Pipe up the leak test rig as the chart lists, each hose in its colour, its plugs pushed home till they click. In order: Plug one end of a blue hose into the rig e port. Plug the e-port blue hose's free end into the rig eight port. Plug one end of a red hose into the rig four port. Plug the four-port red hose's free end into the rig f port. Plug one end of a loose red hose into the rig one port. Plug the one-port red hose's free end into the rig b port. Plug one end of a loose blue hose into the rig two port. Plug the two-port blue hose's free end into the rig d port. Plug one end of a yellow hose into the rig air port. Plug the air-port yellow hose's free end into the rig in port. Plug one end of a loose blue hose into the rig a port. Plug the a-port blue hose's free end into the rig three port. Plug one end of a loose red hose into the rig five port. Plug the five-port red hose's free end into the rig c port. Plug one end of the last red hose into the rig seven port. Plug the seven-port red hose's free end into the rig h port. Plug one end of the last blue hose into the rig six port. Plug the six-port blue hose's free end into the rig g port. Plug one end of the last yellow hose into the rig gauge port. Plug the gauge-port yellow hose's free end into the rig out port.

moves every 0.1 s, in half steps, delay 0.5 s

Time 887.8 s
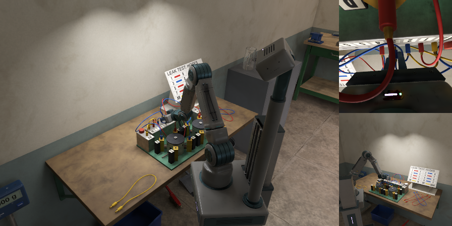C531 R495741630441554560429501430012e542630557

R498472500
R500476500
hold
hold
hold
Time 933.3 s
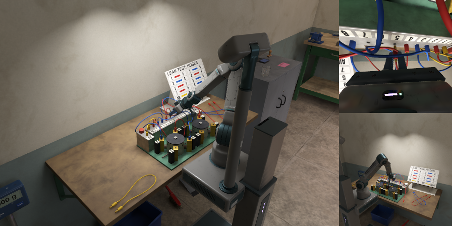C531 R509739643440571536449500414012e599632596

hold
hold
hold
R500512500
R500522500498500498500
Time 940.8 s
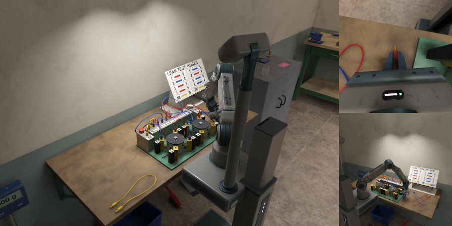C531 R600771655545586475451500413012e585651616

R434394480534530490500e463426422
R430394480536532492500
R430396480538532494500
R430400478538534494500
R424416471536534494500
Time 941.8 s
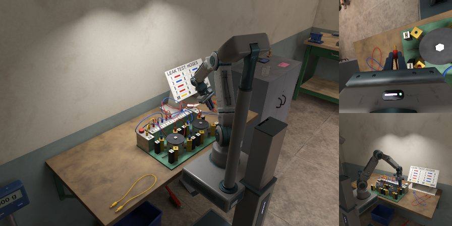C531 R577730649549587494427537443012e572624587

R403500427538530504500
R409500417538532506500
R419500407538532508500
R429500400540530510500
R435498394540530510500
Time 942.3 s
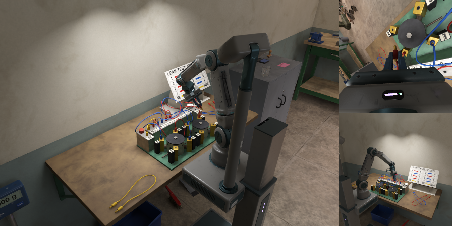C531 R554721636551585509417552480012e563617573

R439500392538530510500
R441502392538530512500
R447506392538530514500e474502472
R457516390538528516500
R469530390538528516500
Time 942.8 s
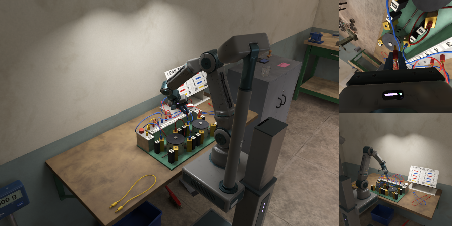C531 R532721615552582524415548520012e556615561

R481542394536526518500
R489548402532524518500
R495554426524518514500
R498554450516512508500
R498546476508506504500
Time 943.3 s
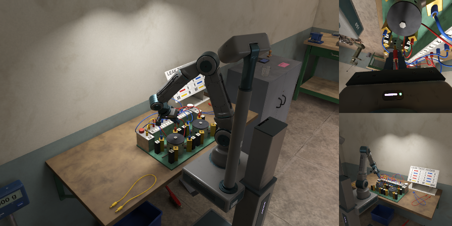C531 R518722588552577538420526554012e550615552

R500532492
hold
R500504500
hold
R500500500
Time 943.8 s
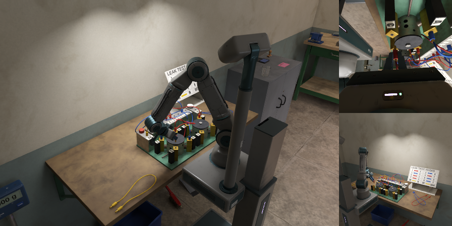C531 R515734566551571549430502571012e536620546

hold
hold
R502506498502500498500
R504510496506500496500
R502514496506500496500
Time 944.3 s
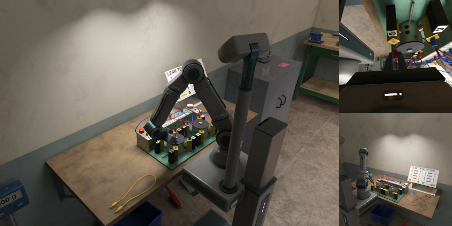C531 R515738565550571549430500572012e533622546

R500514498
R502516500
R502516500
R500516500
R500514500
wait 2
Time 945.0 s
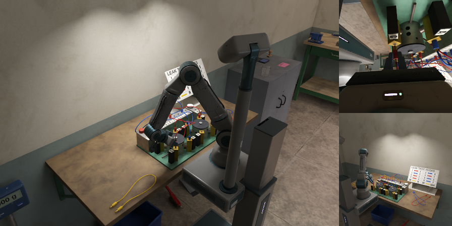C531 R516741565552568551430500572012e529624546

hold
R500512502
R502522502498500500500
R502526502e484512492
R502526502496500502500e488508488
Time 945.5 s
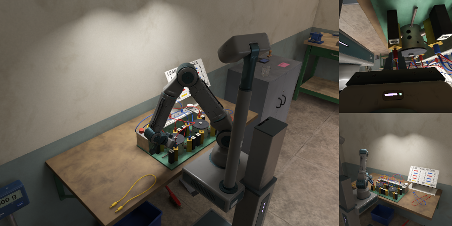C531 R516744565552568551430500572012e526626546

hold
R502522502
hold
hold
hold
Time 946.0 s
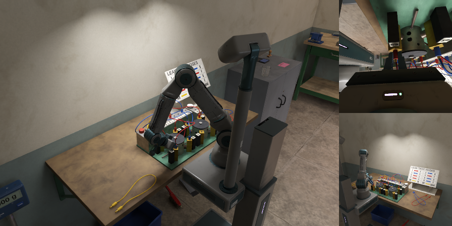C531 R516746565553567551430500572012e524627545

R502510502498500502500
R500504502
R500500500
R500496500
hold
hold
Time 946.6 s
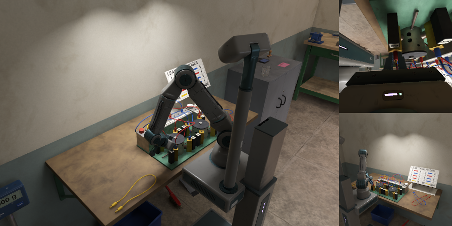C531 R516747565553568551430500572012e524628544

R500496500502500498515
R500496500502500498514
hold
R500500500500500500500
R500498500
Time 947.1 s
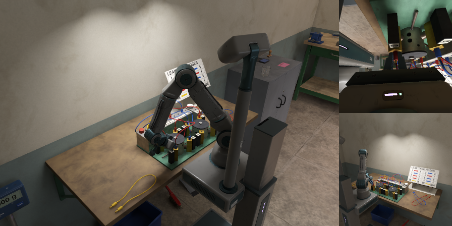C531 R516747565552569550430500572012e525627544

R494490494
R488476488
R478450478
R472426472
R468408474498504500500
R472406486496508500504
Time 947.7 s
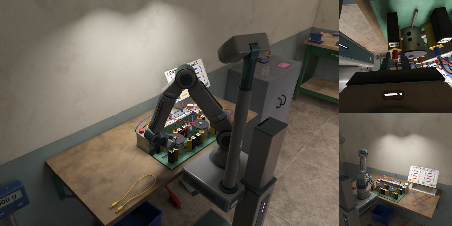C531 R516746565552568551430500572026e525627544

R480424520488520502500
R488448554482530506500
R495476590476542510500
R499494610472546514500
R503502620472546518500
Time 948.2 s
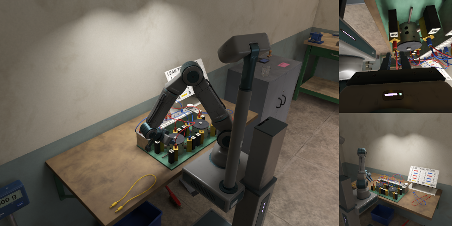C531 R510732559552569550431500572026e532622541

R509502618474542522500
R527502610478538522500
R547502604480536522500
R565502598482536522500e546498552
R577500593482536522500
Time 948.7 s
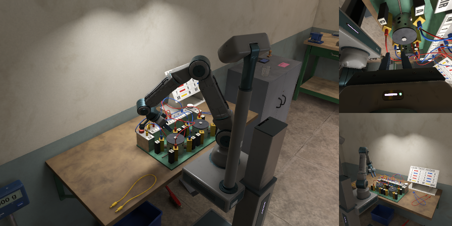C531 R507721574557579523452509587030e541618550

R583502591486536524500
R581502591490534526500
R579502591494532528500
R579500595496530528500
R575500601502528528500
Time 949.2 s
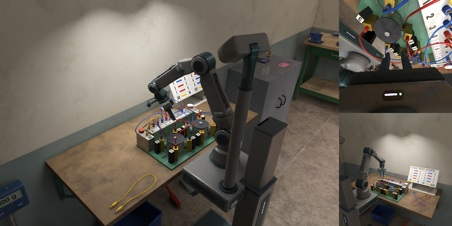C531 R515721601543589488481522596030e548619564

R571502606506526530500
R567502610510522528500
R565500614514520528500
R565500616518516526500e548522552
R565500616520514524500
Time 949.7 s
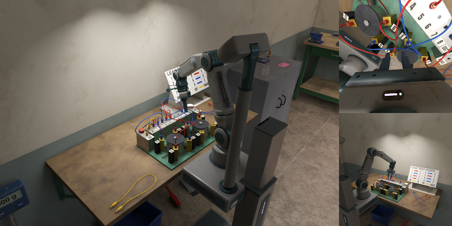C531 R535722625516595471504528596030e560619574

R565504616522510522500
R561512614522508520500
R553532604520506518500
R547554594516502518500
R539580582512500516500
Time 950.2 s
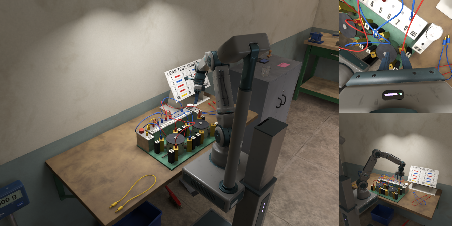C531 R552722653487597480516522596030e570623587

R533598574508498514500
R528608570510498512500
R526608566512498512500
R522600556512498510500
R516588542510498506500
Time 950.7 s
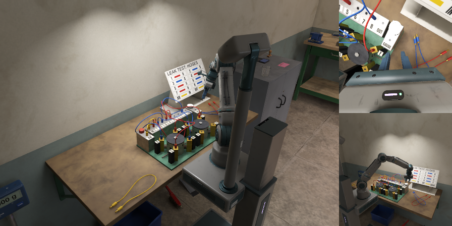C531 R567727679470595497519509598030e581634601

R506564526
R502542510
R498518502
hold
hold
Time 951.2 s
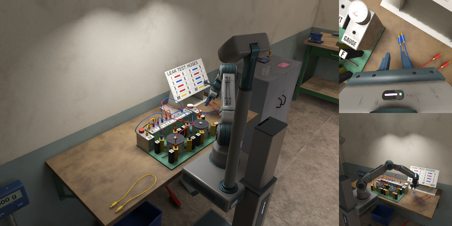C531 R575752697460591505517503598030e591654617

hold
hold
R498514500500498502490
R498528502
R498540502
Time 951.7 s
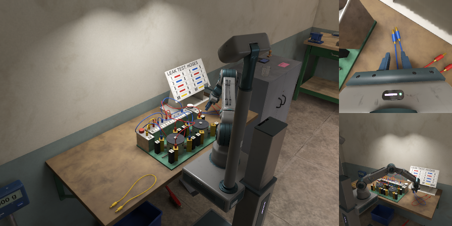C531 R577762700459591507517500599030e593662621

R498538502
R498536500
R500528500502500500500
R500520500
R500512500
hold
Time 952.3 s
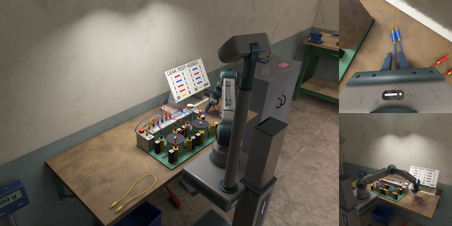C531 R576768700458590506516500599020e593665622

hold
R500500500500500500480
hold
hold
hold
